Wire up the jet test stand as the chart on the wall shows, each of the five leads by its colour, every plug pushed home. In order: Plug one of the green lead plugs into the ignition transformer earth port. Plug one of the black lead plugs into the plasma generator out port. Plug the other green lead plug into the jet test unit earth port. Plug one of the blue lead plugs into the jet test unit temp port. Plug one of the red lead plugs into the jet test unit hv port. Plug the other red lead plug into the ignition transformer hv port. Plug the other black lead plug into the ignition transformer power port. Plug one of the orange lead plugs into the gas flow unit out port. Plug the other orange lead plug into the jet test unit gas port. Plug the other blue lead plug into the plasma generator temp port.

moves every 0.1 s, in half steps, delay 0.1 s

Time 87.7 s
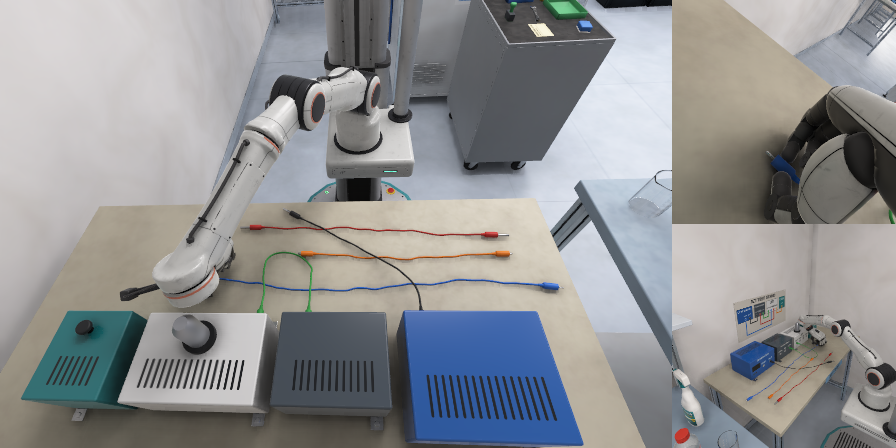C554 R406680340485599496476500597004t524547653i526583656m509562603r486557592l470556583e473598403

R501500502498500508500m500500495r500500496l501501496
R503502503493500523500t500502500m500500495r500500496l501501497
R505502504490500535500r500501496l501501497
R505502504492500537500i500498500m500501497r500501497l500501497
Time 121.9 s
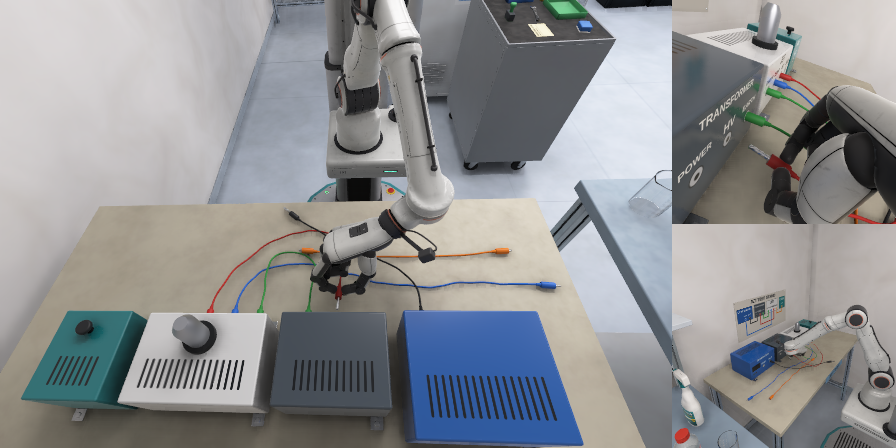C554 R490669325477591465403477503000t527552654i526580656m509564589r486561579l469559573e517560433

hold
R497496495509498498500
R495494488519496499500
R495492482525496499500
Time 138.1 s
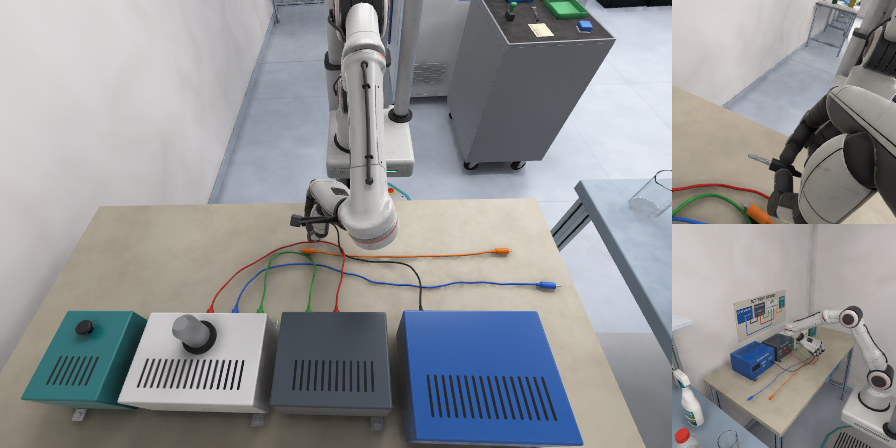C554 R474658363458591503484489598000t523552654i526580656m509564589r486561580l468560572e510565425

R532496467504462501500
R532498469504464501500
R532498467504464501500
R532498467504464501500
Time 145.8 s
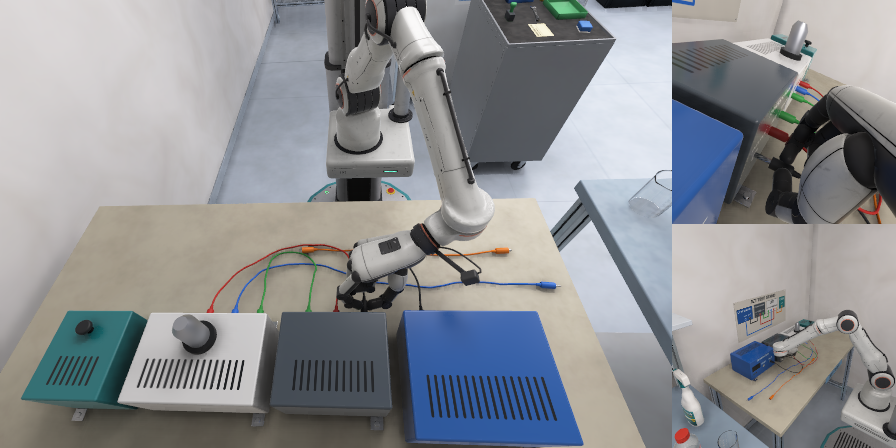C554 R504667314474592469404472497000t525552654i526580656m509564589r485561579l468560572e524567425

R498498493500498500500
hold
hold
hold
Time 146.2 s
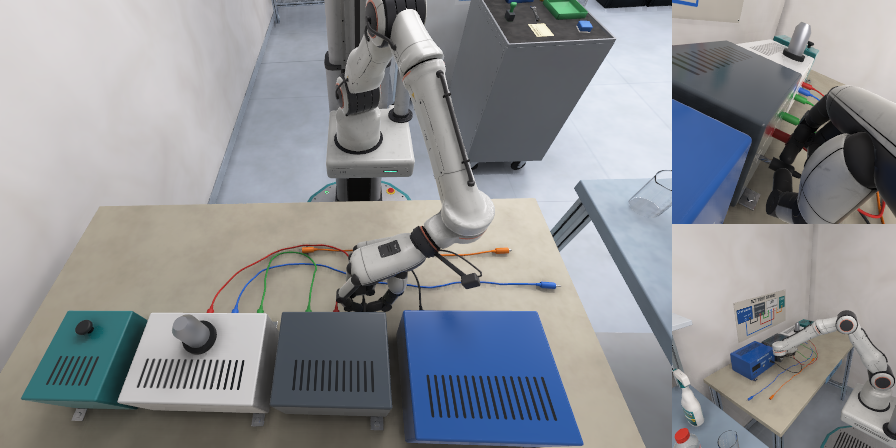C554 R504667313475592469404472497000t524552654i526580656m509564589r485561579l468560572e524567424

R502498494494504500500
R504500487488506499500
R503500482488506499500
R502498478492504500500
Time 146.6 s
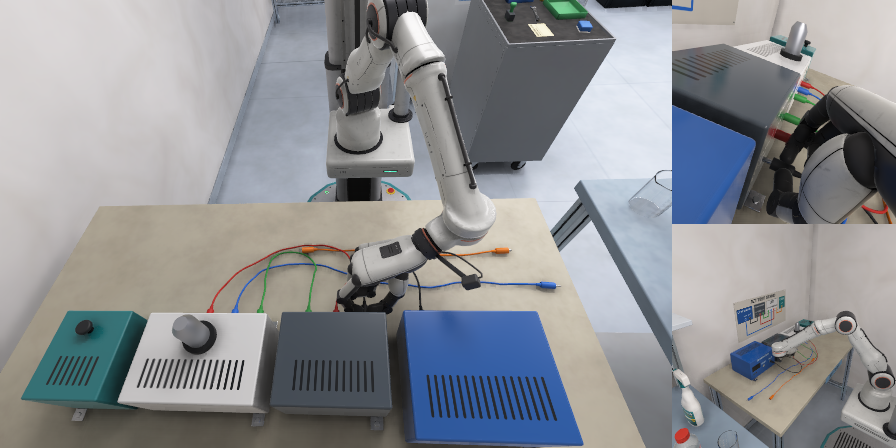C554 R504667311474590464404473502000t523552654i526580656m509564589r485561579l468560572e525568423

R501500473
R499500473t504517492i504483490
R501498482
R502498486
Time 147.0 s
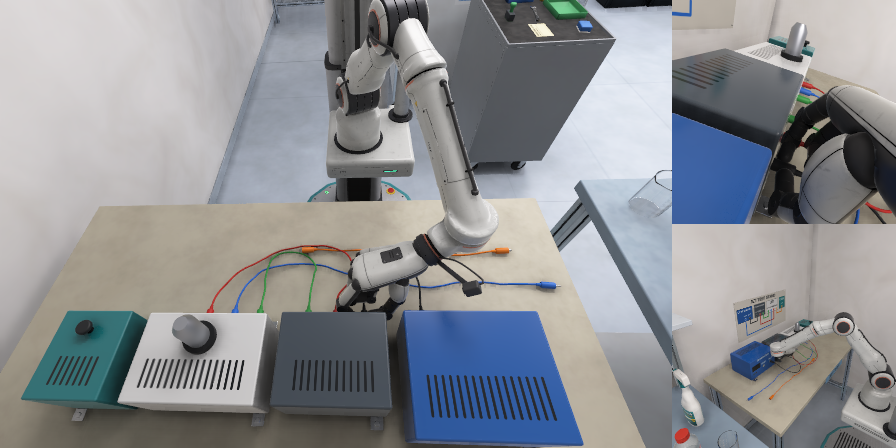C554 R503668310473589464404473506000t525552653i535580657m509564589r485561579l468560572e525570421

hold
hold
R505494483
R503496490
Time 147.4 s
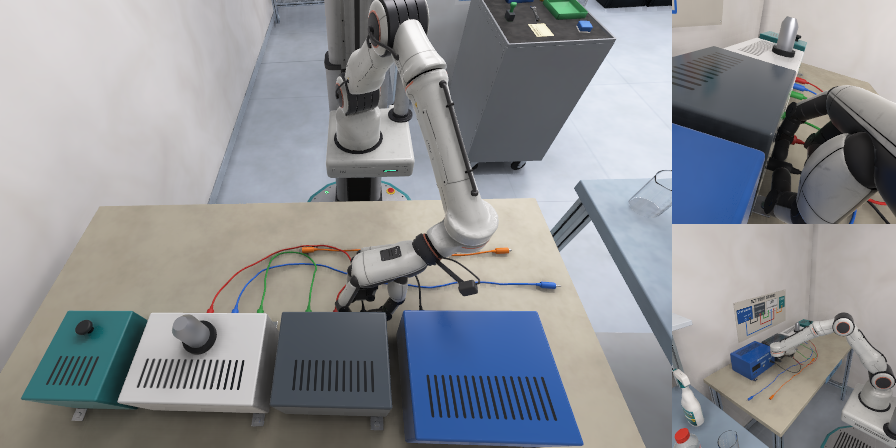C554 R503668310473589463404475510000t527551654i537579657m509564589r485561579l468560572e525570421

R502496499
R501496502
hold
R502496499
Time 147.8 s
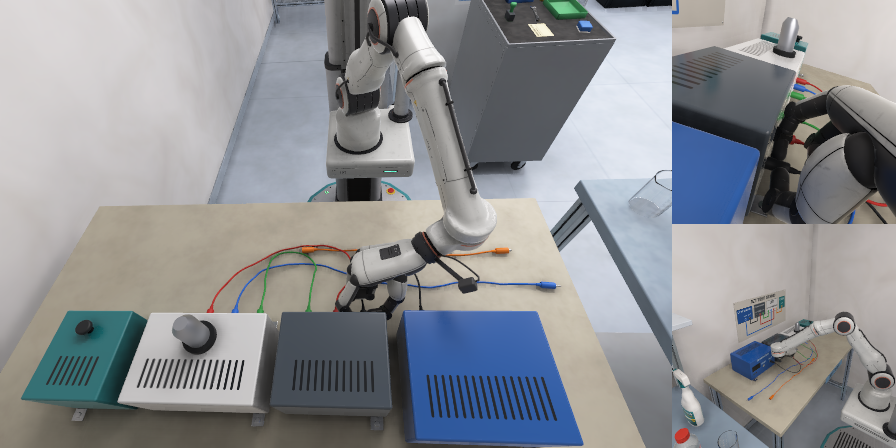C554 R503668311473589463404474508000t528551654i538579658m509564589r485561579l468560572e525569422

hold
hold
Rt499509496i492487492
R501498496t499500500i499500500
R501498498t500499500i501501500
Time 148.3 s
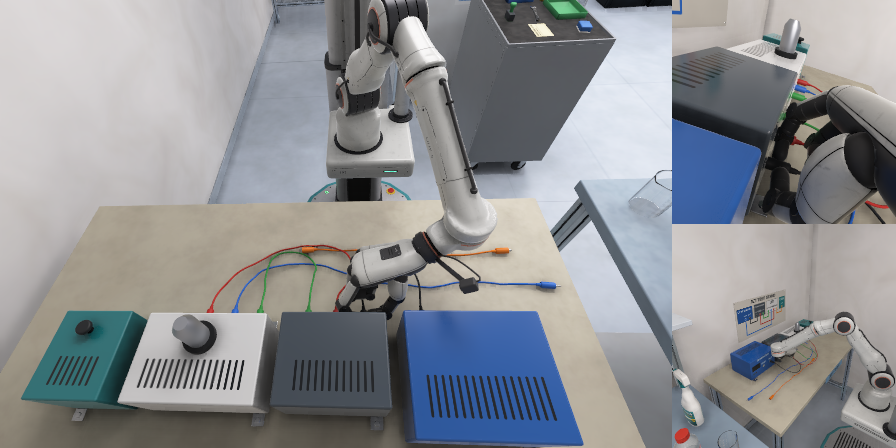C554 R503668310473589463404473506000t527551654i534580658m509564589r485561579l468560572e525569422

Rt502498500i505501500
Rt501498500i503502500
R501492498t500497500i502504500m500500501r500500501l500500501
R500478506500494500500t498494501i496510500m500499507r500499502l500500504
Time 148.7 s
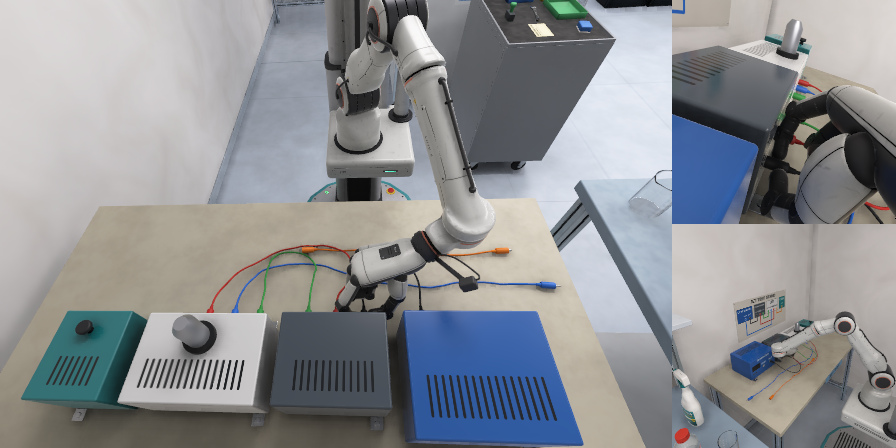C554 R503668311473589463404473505004t529547654i537581657m509564589r485561580l468560572e525569422

R501464519500490500500t496494501i491511500m500499508r500497508l501498505
R502468551502482499500t497498500i488506499m499500509r500498505l502496508
R507480577501474496500t498501499i494500499m499500508r500498509l501498505
R524492586500468494500t499502500i497497500m500499507r500499507
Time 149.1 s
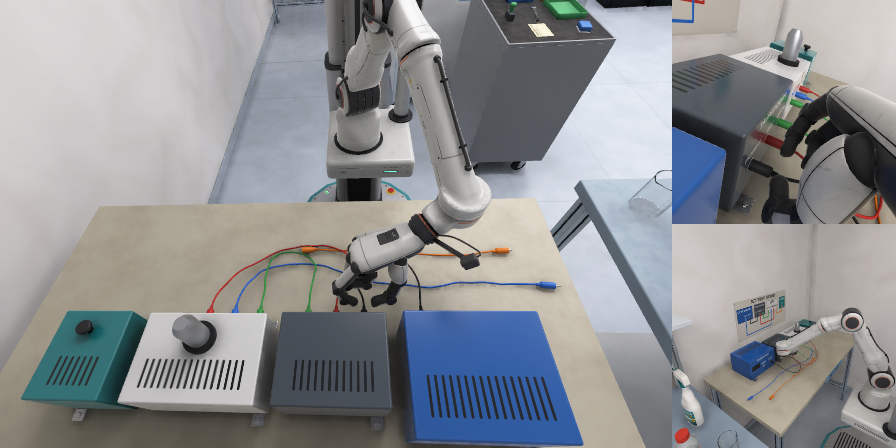C554 R505662320479589460404474492012t525543654i526591657m509563601r486558588l469556580e521560436

R542500578502466492500i499498500r500499506l500500502
R560502567504464493500l501500502
R568502554504464493500m500500501l501500502
R577504545505464491500l501500502
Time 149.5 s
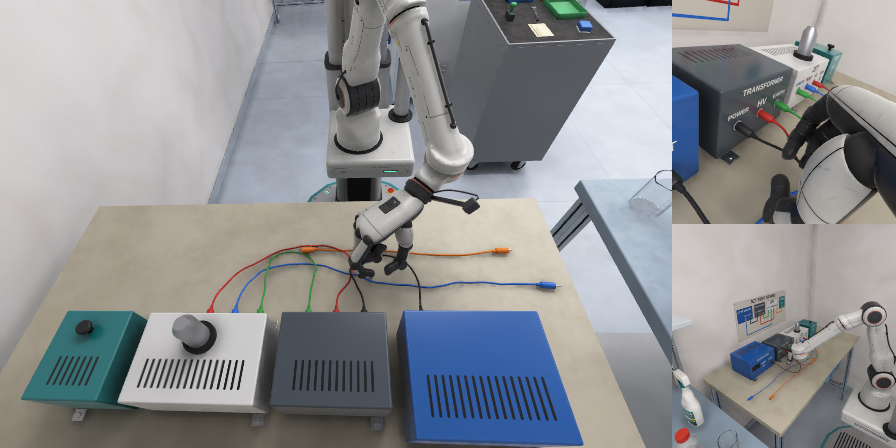C554 R518662334495590457408479466010t525544655i525589657m509562605r486557593l469557583e517552454

R579504537505466491500l501499501
R581504531507466491500l501499501
R584504528507464491500
R585504524506464493500
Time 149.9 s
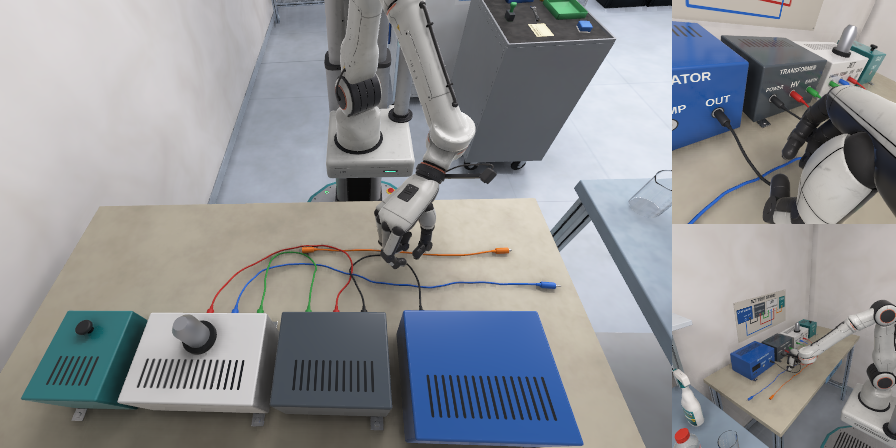C554 R537664342510592461419485443009t525545655i525589657m509562605r486557594l470556584e515550462

R585504524506462493500
R585504524506462493500
R585502524507464491500
R585504524507464491500
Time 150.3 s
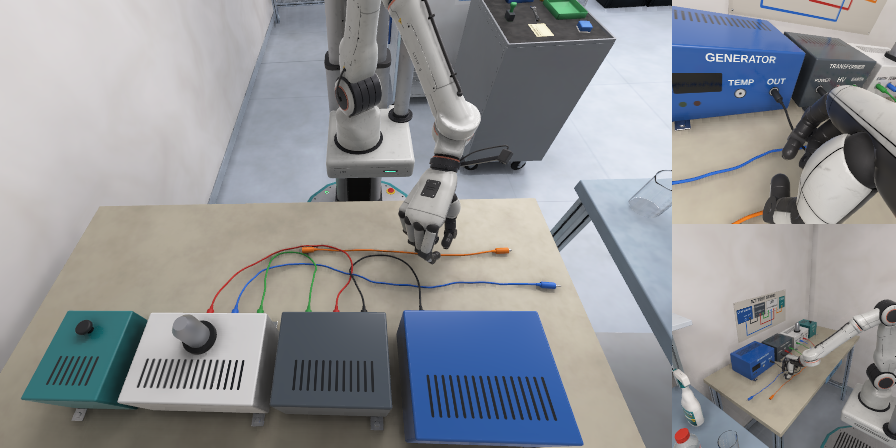C554 R556665348523592469437490423009t525545655i525589657m509562605r486557594l470556584e514550466

R587504524508462494500
R585504522507464496500
R587506523508464494500
R583510521508466494500
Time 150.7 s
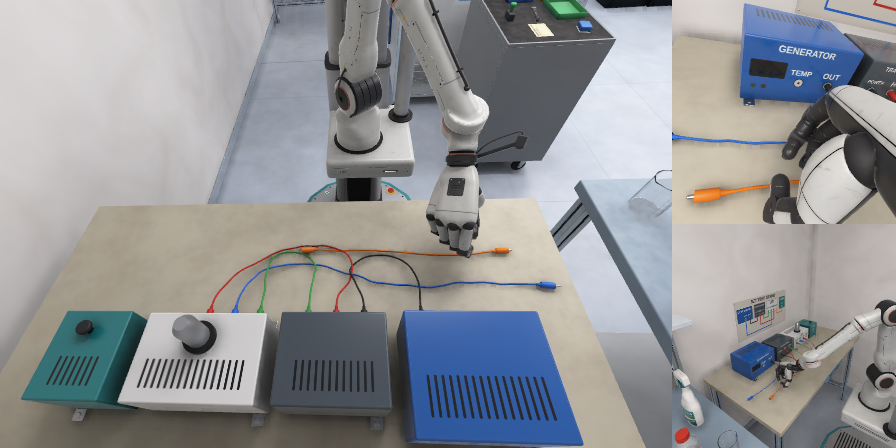C554 R576667354532593482459496409009t525545655i525589657m509562605r486557594l470556584e515550466

R578512518505468495500
R559514512505476497500
R535516508503486497500
R516508502
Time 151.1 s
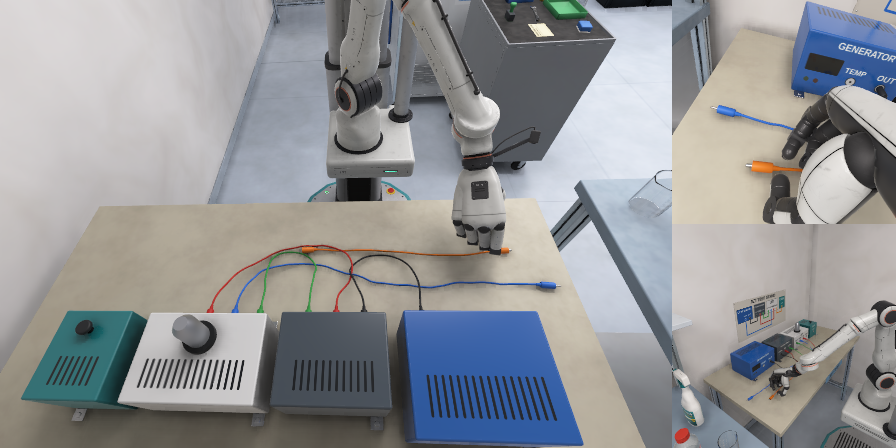C554 R589670358536593491476499403009t525545655i525589657m509562605r486557594l470556584e518551462

R502502501
hold
hold
hold
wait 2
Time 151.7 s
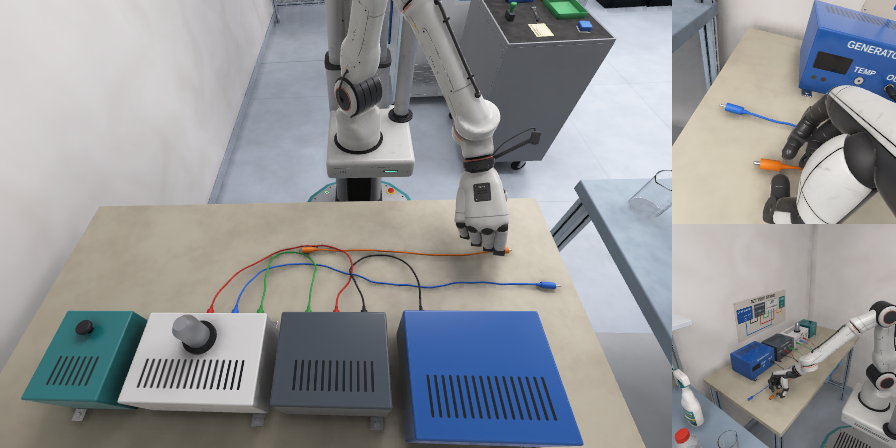C554 R590671357537593491477500403009t525545655i525589657m509562605r486557594l470556584e518551462

R498498499
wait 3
R502504494502500509500t500498500i499502500
R505510489503500518500
R513514485506500523500
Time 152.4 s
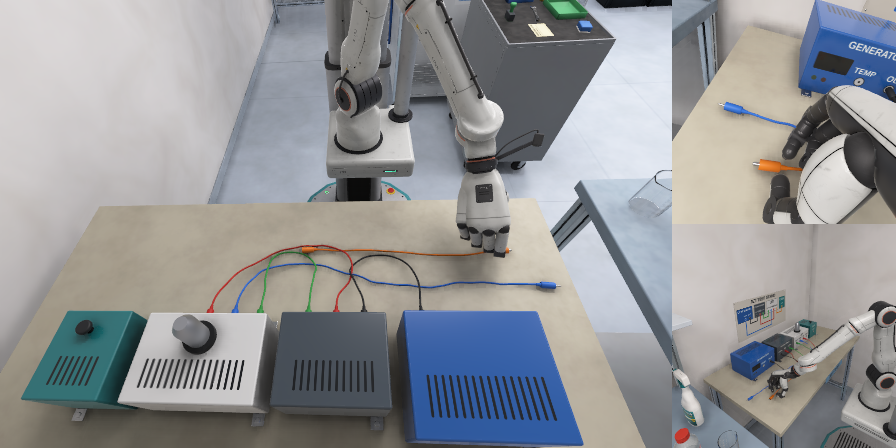C554 R590672356531595492477499403012t525543655i525591657m509562605r486557594l470556584e521551459

R513516483507502527500
R510518486506500523500
R507518491504500516500
R503518497
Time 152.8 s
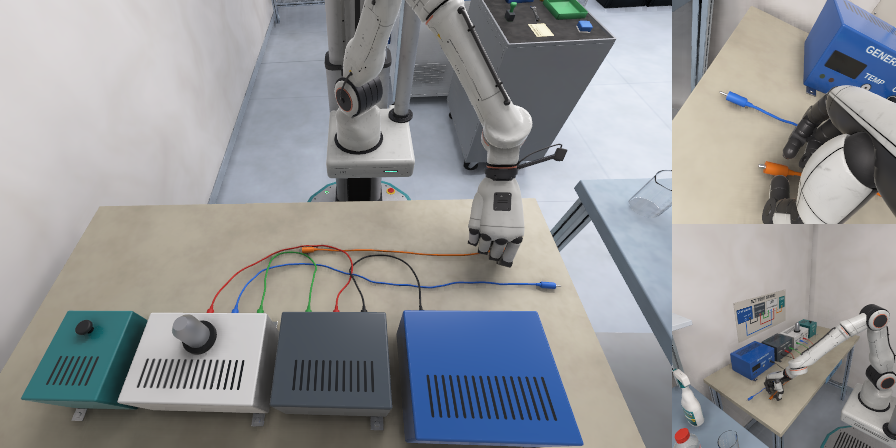C554 R592677353515599497476500403012t525543655i524591657m509562605r486557594l470556584e528555452

R500518500
R498510499
R498502499500500500500
hold
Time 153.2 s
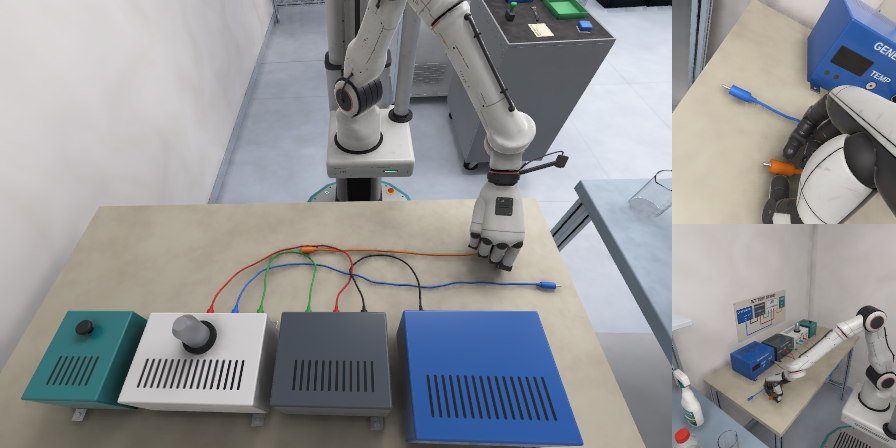C554 R592679353514599497476500403012t525543655i524591657m509562605r486557594l470556584e530555451

hold
Rt500503500i501497500
Rt500506500i501495500
hold
Ri500495500
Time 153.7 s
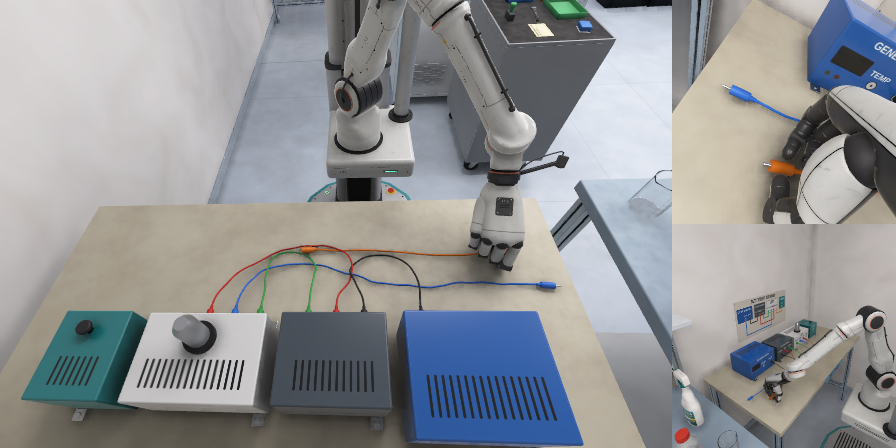C554 R592679353514599497476500403006t525547654i525587656m509562605r486557594l470556584e530555451

Ri500495500
Rt500501500i500495500
Rt500503500i500499500
Rt500500499i500499499m500500499r500500499
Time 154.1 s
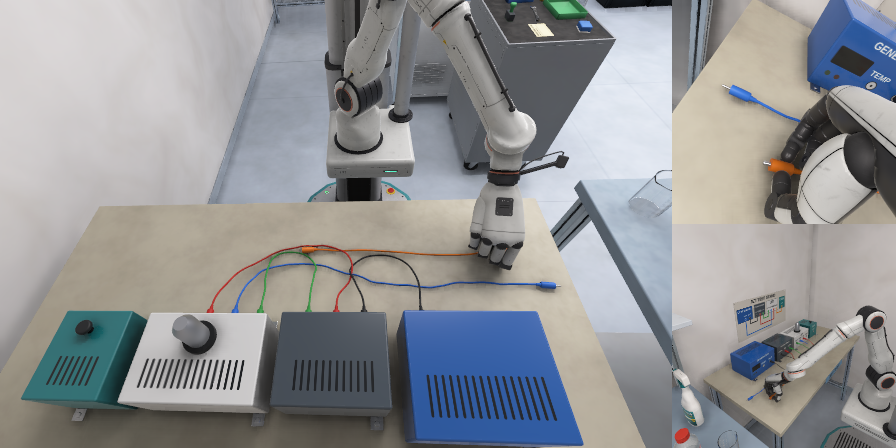C554 R592679353514599497476500403002t525549655i525583657m509562605r486557594l470556584e530555451

Rt500501499i500498499m500500496r500500496l500500497
R498500501m500499495
R498500501499500498500t500502499i500497499m500500495r500500496l501501496
R496500501496500484500m500500495r500500496l501501496
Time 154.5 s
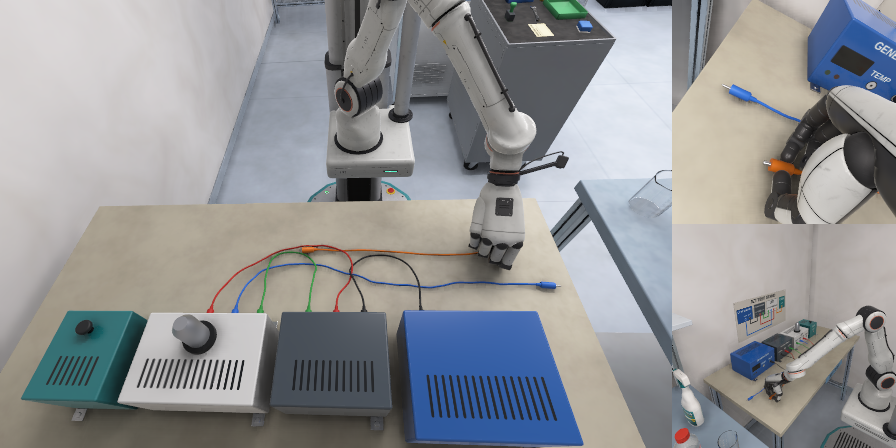C554 R592679353514599497476500403002t525549654i526582656m509561601r486557590l470556581e530555451

R496500501492500471500m500500496r500501496
R496500501492500469500t500502500m500501496r500501497l500501497
R497500503493500473500
R498500501494500476500r500502498
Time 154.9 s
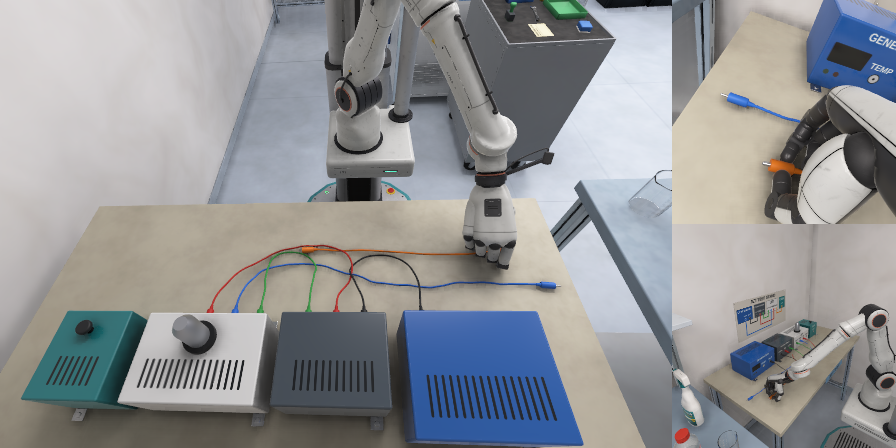C554 R592679353532594492476500403001t525549654i526582656m509562595r486557586l470558577e525554453

R499498504497500482500
R499492504498500491500
R499488502
R498490499
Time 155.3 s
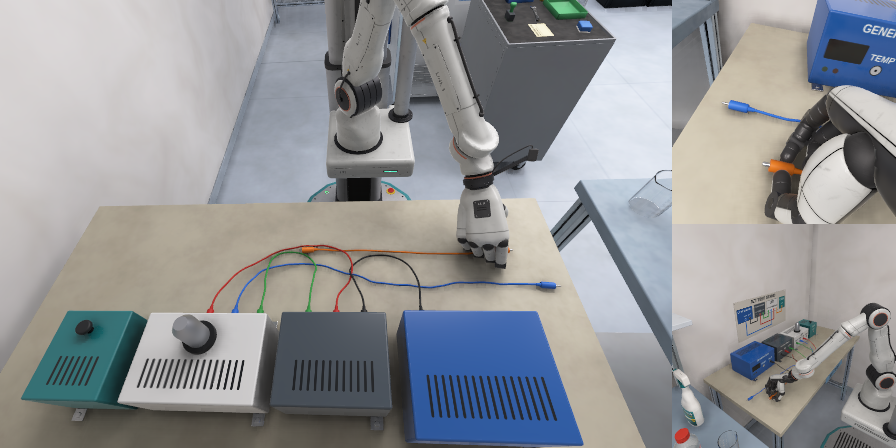C554 R593678353541590490476500403002t525549654i526582656m509563595r486559584l469558576e523553454

hold
hold
R506480500499502502500
R515464500501506504500t500507497i501493497
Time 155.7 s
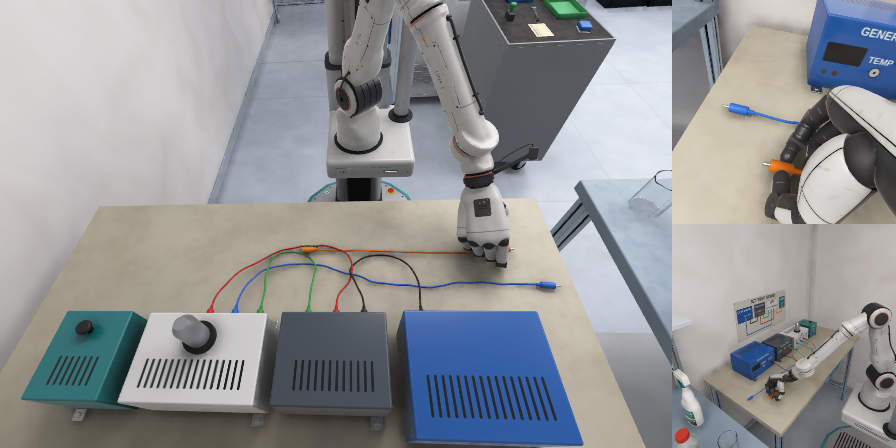C554 R593677353541591490476500403002t525549654i526582656m509563595r486559584l469558576e523553455

R527456506502508507500t501513494i502488494
R539456509501508504500t502517492i503484492m500501498r499501498l500500498
R554454513499510502500m500501497r499501497l500501497
R565456514501512498500t502517492i503483491m500501496r500501497
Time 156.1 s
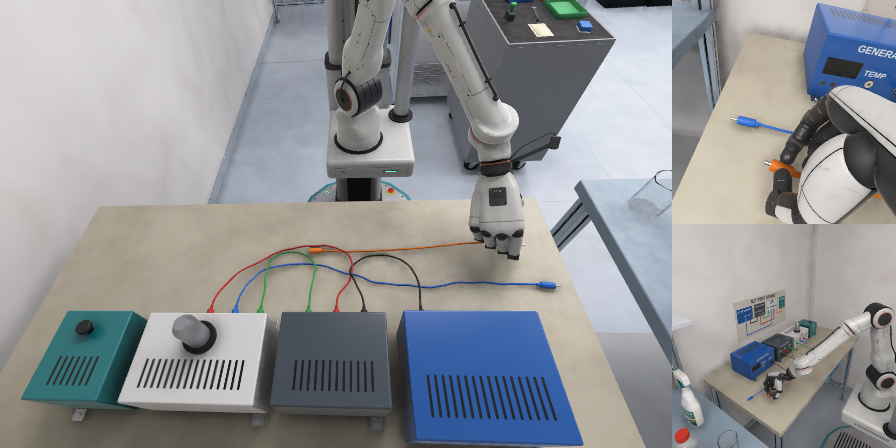C554 R600668354538592488470500405000t525551654i526580656m509563593r486560583l469558575e524552458

R570458516501512498500t502518492r500501497l500501498
R570460516499512498500t502518491
R570458516499512498500m500500499
R569456513499512496500
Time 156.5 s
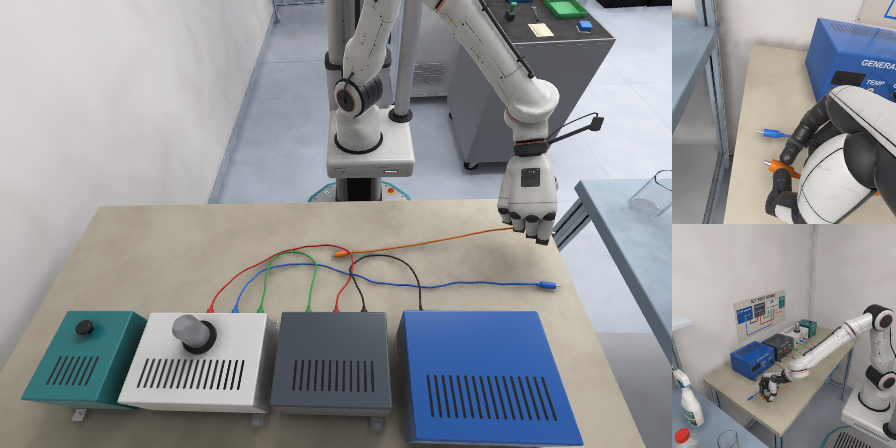C554 R615659357537591483460500408000t525552655i526580656m509564590r486561580l469559573e530554457

R569456513499512496500
R567460515499512498500
R553468511499508498500
R535478508499506498500
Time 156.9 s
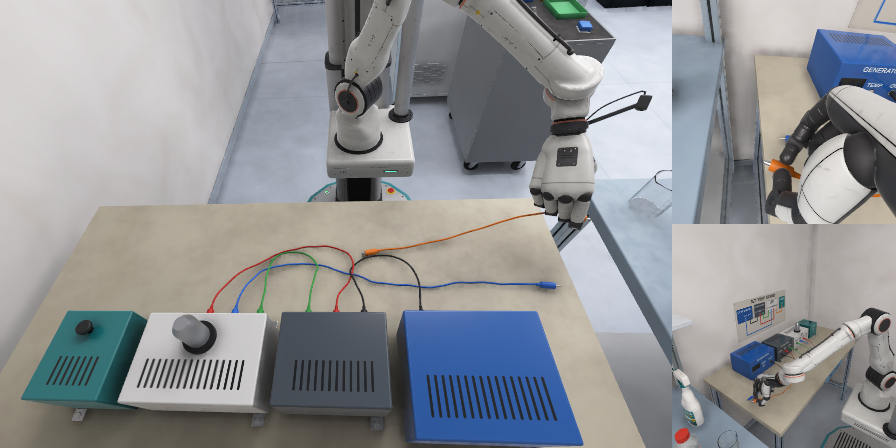C554 R630650359537590479452500412000t525552655i526580656m509564589r486561580l469559573e538557456

R515488504
hold
hold
Rt501514493i502487493m500501499r500501499l501501499
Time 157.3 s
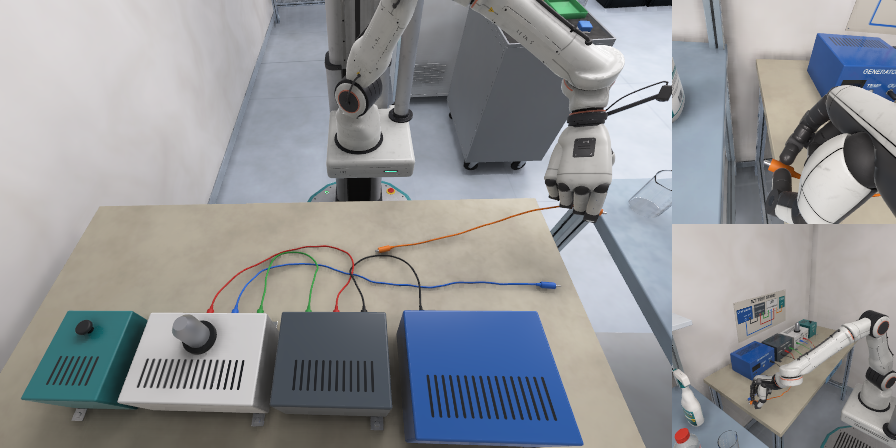C554 R634648360537590478450500413000t525552655i526580656m509564589r486561580l468559573e539557456

R496494501t501509495i502491495m500501498r500502498
R488478505500504500500t500508496i501492496
R478458512502510501500r499500499
R465434519502516501500m500500501
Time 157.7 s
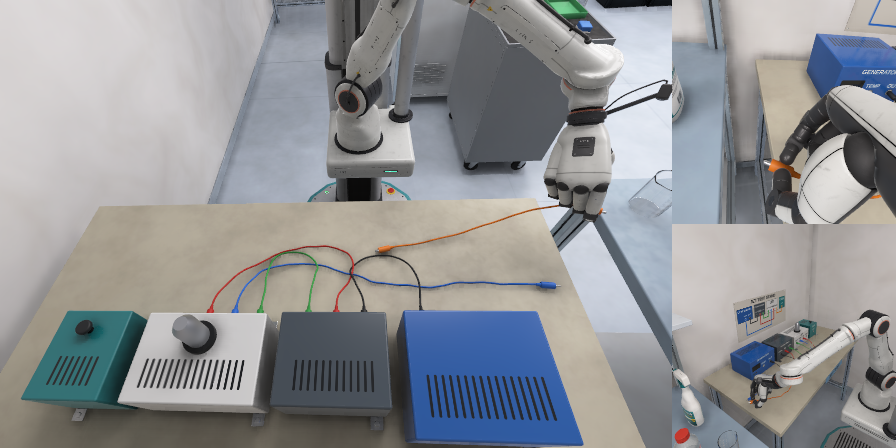C554 R632645361537590477448500414000t525551654i526580657m509565588r486562579l469560571e537556457

R456416523502520501500t501511495i502490495l500499501
R451404526501522502500t501512494i502488494
R449402527501524502500t502514493i503486492r500500501
R443406525503524503500t502516492i503485491
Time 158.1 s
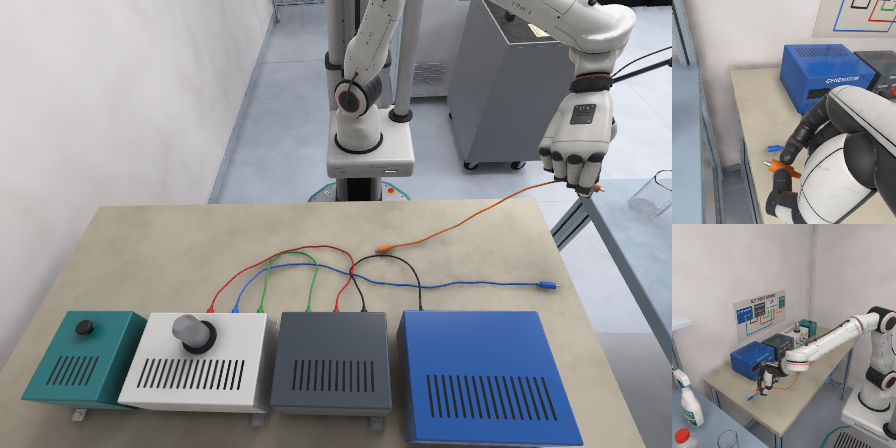C554 R622627365533590473436500423000t525552654i526580657m509565589r485561579l468559572e530553463

R437410524503526503500t502518491i504483490m500499500
R427418523503528503500
R418430518503528503500r500500499
R407442513501528502500t504518490
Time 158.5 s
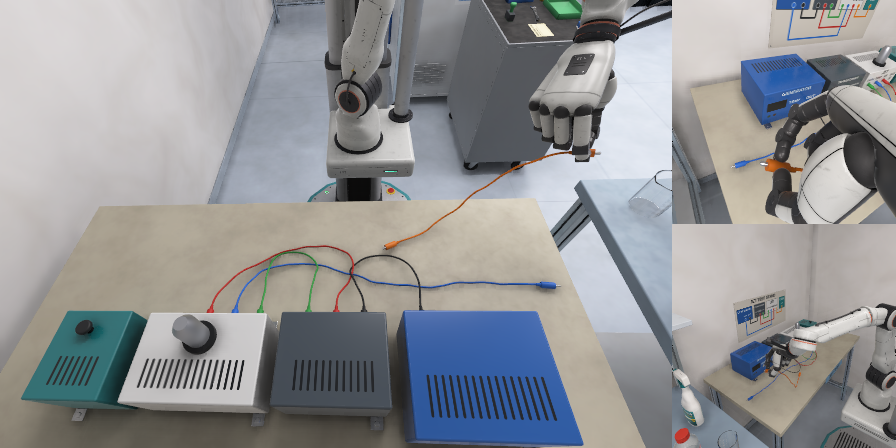C554 R608609370527591469422501437000t523552655i538577656m509564589r485561580l468559572e522551467

R399452511501528502500
R396466508503526503500
R393474505503528505500t508518490i491486491
R389480502503528505500
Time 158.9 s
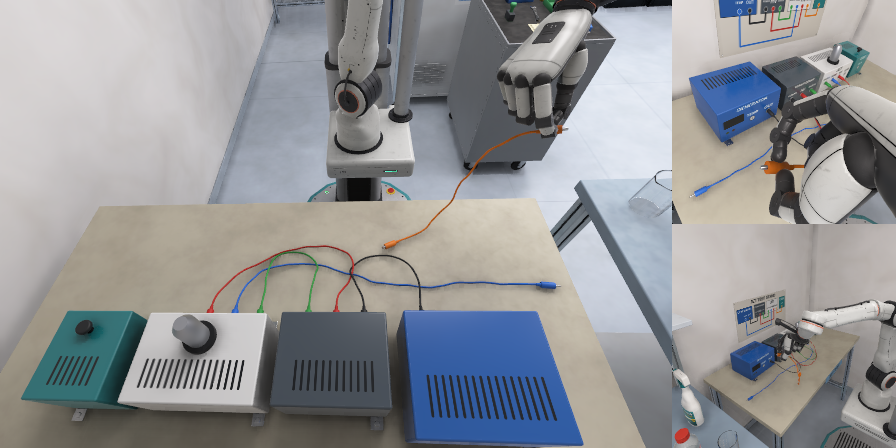C554 R586600372521591465412502453000t521552655i538576655m509564589r486561579l468559572e513549472

R389480502503528503500t509518489i492485490
R387480503503528503500
R389480504503526505500
R391484502501526504500t508519489i502485491
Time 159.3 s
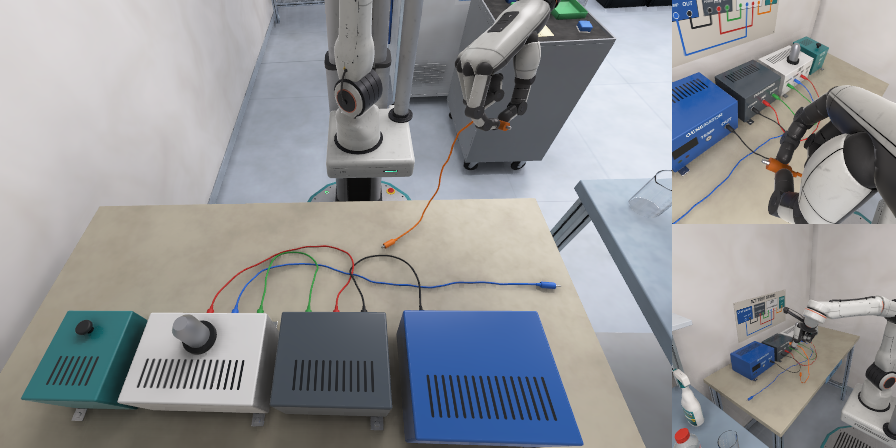C554 R562596373513592464404502471000t524551655i526579657m509564589r486561579l468559572e505549478

R387486503501528504500
R385488503501522504500
R385490503501516502500
R387494503501510502500
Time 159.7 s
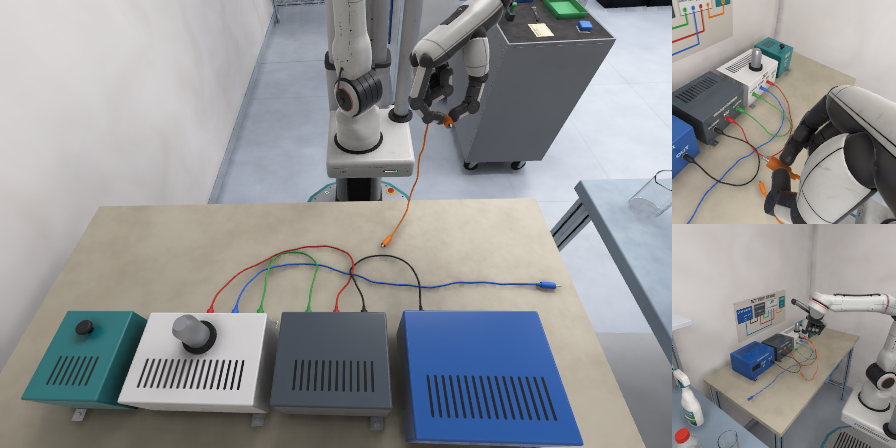C554 R538593373507593463401502487000t526551655i526579656m509564589r486561579l468559572e499550486

R384496505501508504500
R384498505501506504500
R385500503501506504500
R385502503499506504500
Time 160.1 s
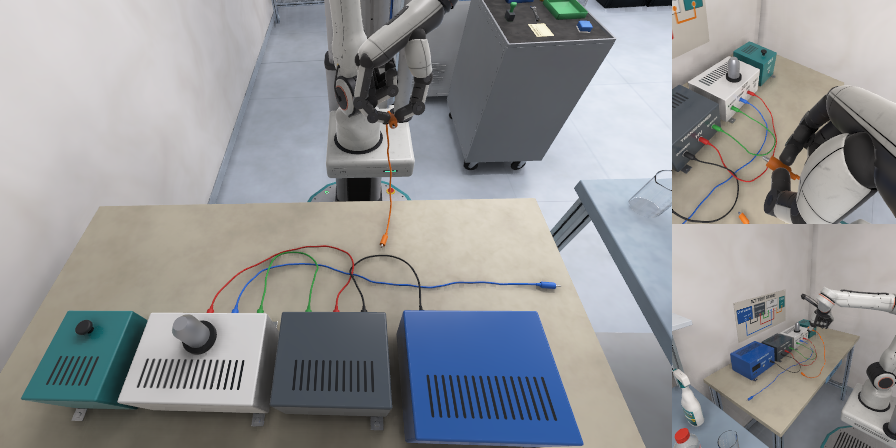C554 R513592374505593463400502491000t526551655i526579656m509564589r486561579l468559572e497553497

R387502503499506504500
R386502505
R387502503499506502500
R387502503
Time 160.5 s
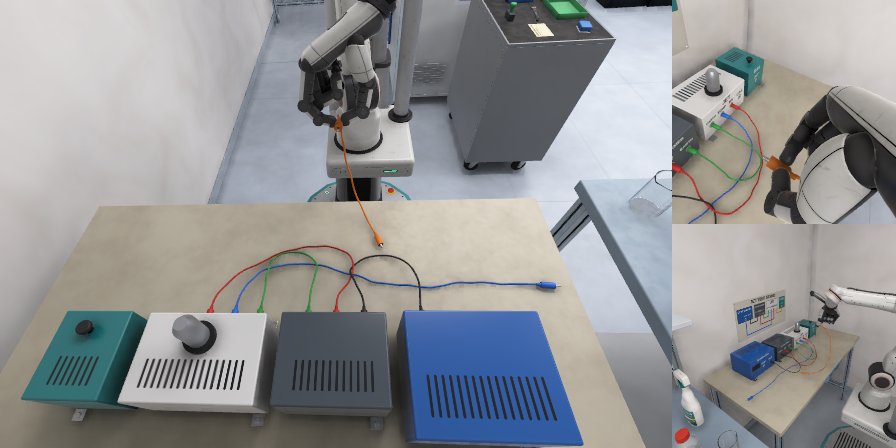C554 R489593375504593463400502493000t526551655i526579656m509564589r486561579l468559572e504555506

R384502505499506504500
R386500505499506504500
R387502503499506504500
R387502503499506504500
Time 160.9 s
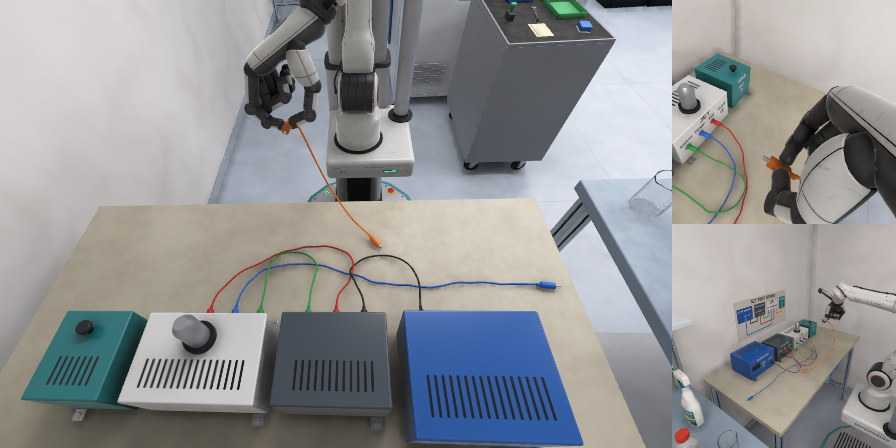C554 R465593375504593463400503496000t526551655i526579656m509564589r486561579l468559572e514554504

R385504503499506504500
R386508499498506506500t504519490
R390516494501506504500
R391524488501508504500
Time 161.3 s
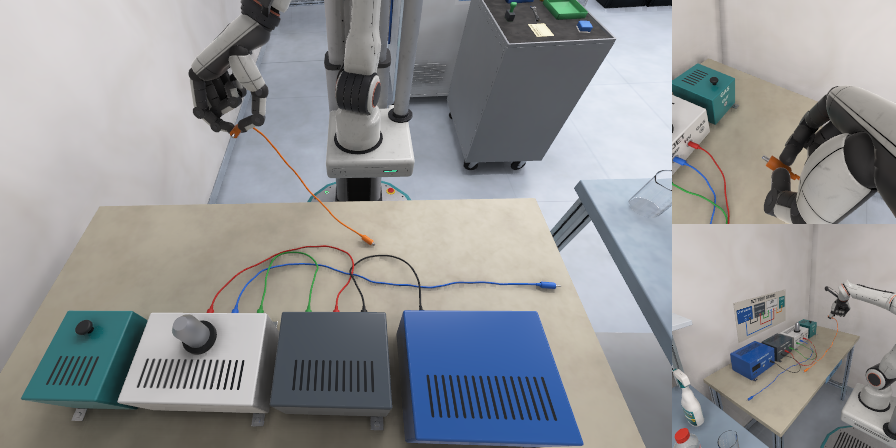C554 R440595375502593463400502499000t526551655i526579656m509564589r486561579l468559572e518552494

R395534483
R399544476
R407552468497504503500
R415562461
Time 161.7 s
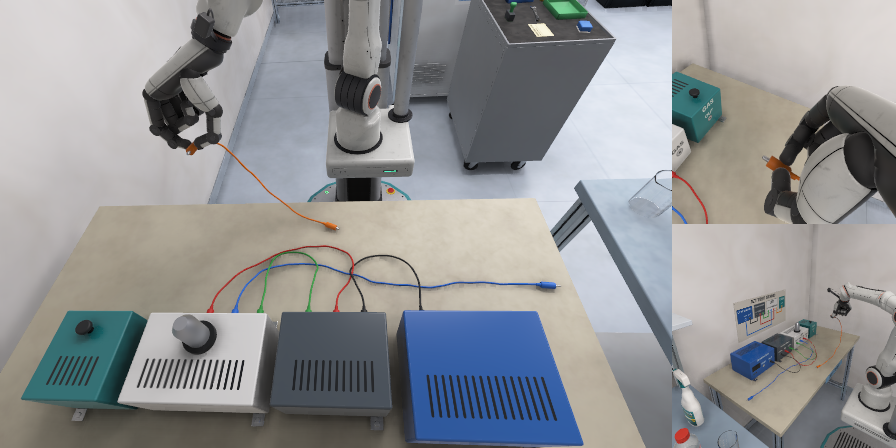C554 R418603371501593464400502501000t526551655i526579656m509564589r486561579l468559572e511549480

R425570456
R433576452
R439578450
R442580446
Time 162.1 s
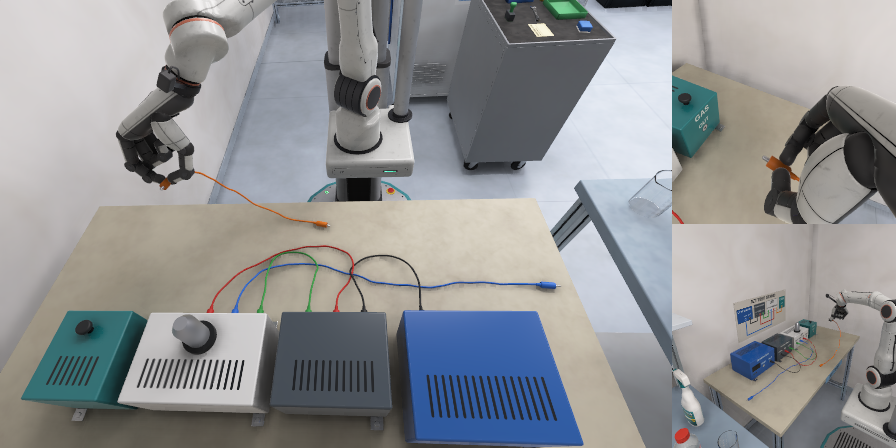C554 R402619361501593463400502502000t526551655i526579656m509564589r486561579l468559572e500550466

R446580447
R444582447497500503500
R446582447
R446580447
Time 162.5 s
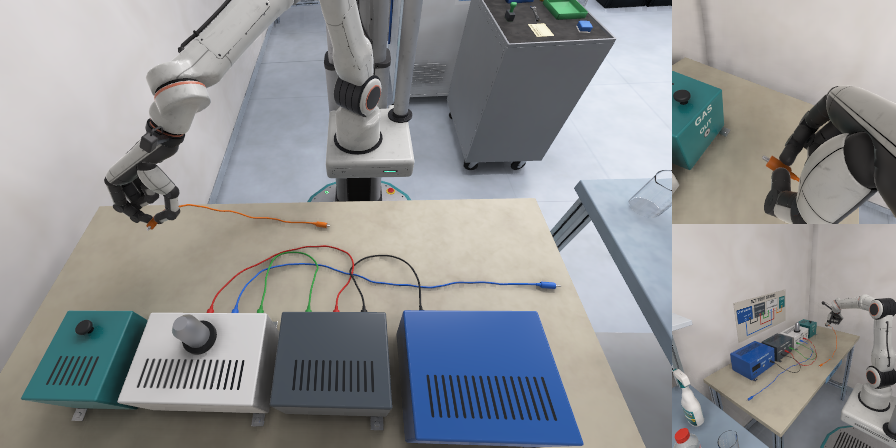C554 R390636349501593463400502502000t526551655i526579656m509564589r486561579l468559572e487555451

R444580447497502503500
R444580449
R448580450
R458570451
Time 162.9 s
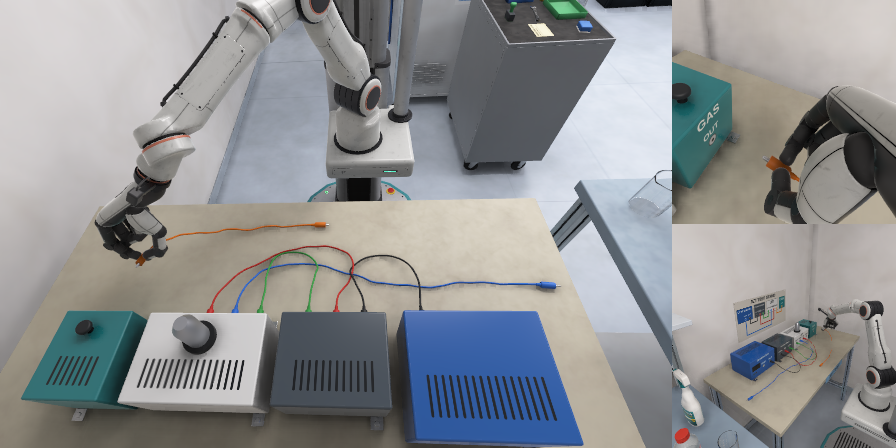C554 R378654337501593463400502502000t526551655i526579656m509564589r486561579l468559572e475565438

R467560453
R482544462
R492532469501500502500
R499514483
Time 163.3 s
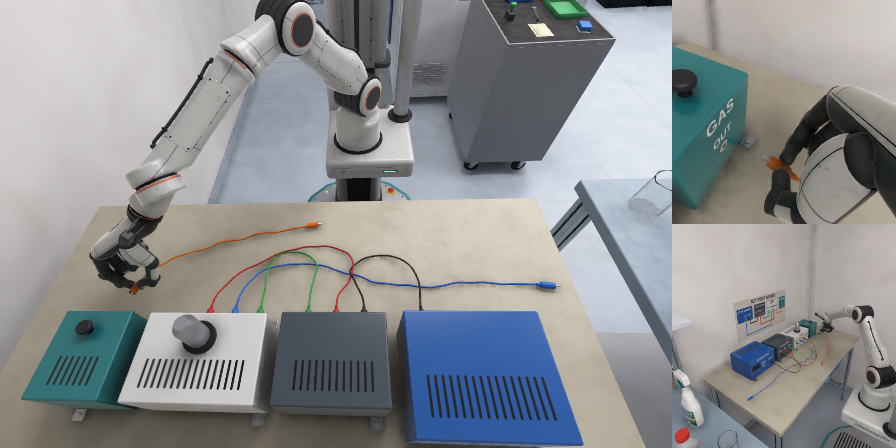C554 R372666328501593463400502502000t526551655i526579656m509564589r486561579l468559572e468573429

Rt503517491i503487493
R502498501t503513493i502491495m500501499r500501499l501501499
Rt502509495i501495497
hold
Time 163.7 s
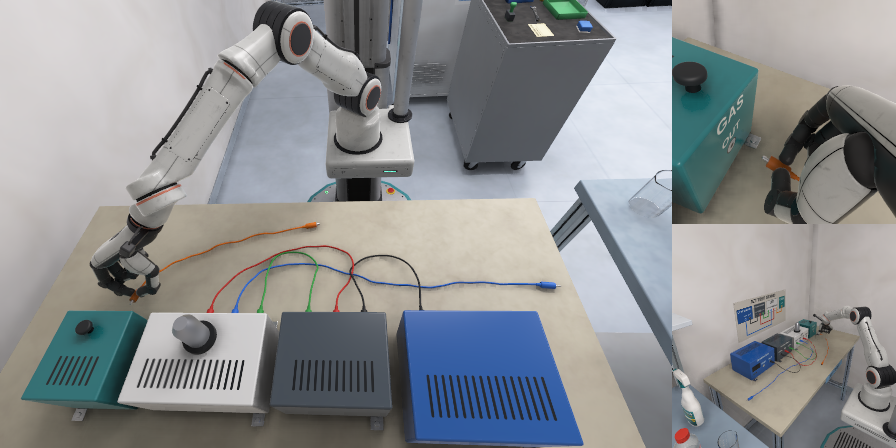C554 R372668326500593463400501502000t526551655i527579656m509564588r486561579l468560572e468574428

Rm500500501
Rl501499501
R503496503
hold
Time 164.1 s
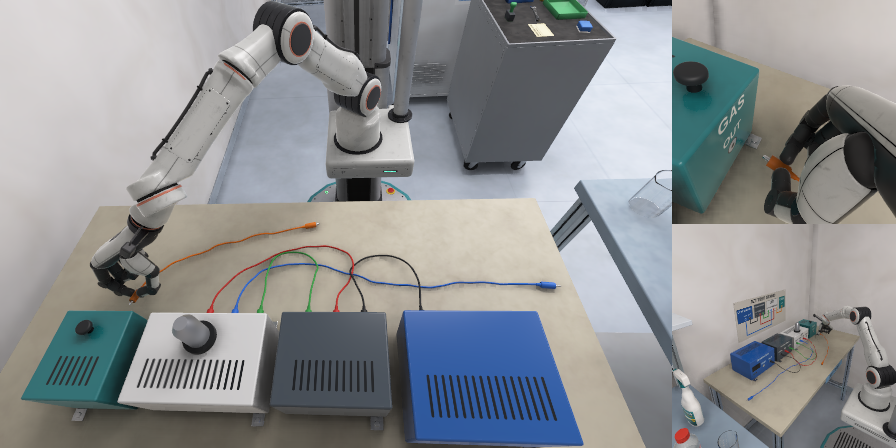C554 R372668326500593463400501502000t526551654i526580656m509565589r486562579l469559572e468574428

hold
hold
R501494490508496500500
R499492475516490501500
R497490466521484500500t502510495i501493497
